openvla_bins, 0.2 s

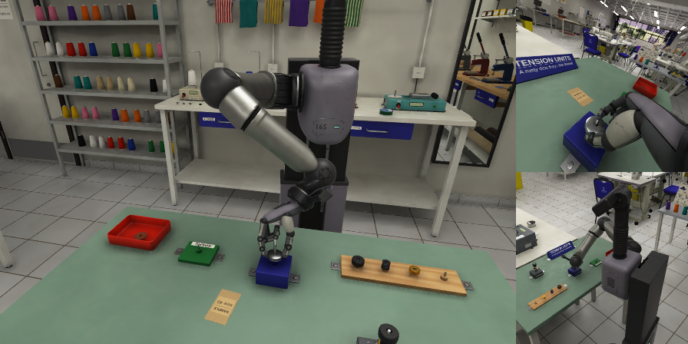R 35 172 674, -5 99 -12, -100 -5 2, 18, tips 12 18 105, 12 59 105, 6 37 54, -8 36 48. Base. Camera 501, 0 -91 -42

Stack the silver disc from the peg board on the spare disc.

128 126 127 128 128 128 48 127 122 129 127 133 129 128 128 128 128 128 128 128 128 128
